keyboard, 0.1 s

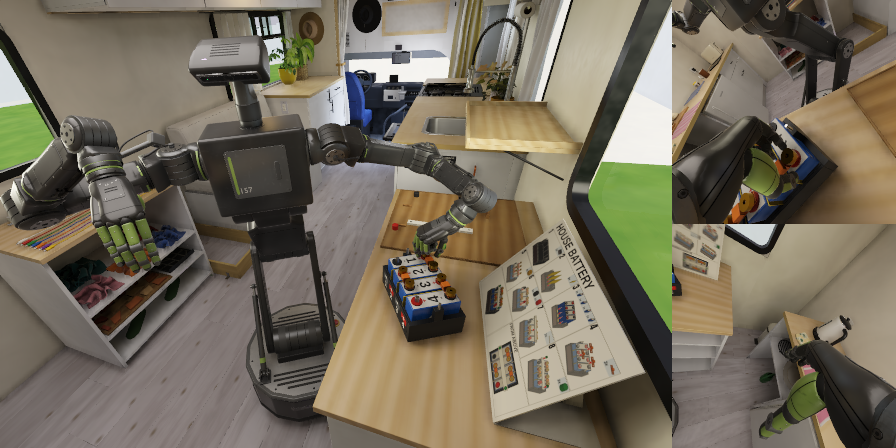R -391 344 470, -1 100 0, 56 0 -83, 96, tips 15 -12 123, 21 106 124, 4 106 125, -13 107 122, -28 104 102. L 235 596 699, 0 100 -1, 100 0 -9, 21, tips 15 -22 124, 15 -72 125, 6 -44 74, -10 -39 64, -22 -40 57. Base. Camera 726, -4 56 83, 100 7 0

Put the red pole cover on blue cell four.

L> r4 x1
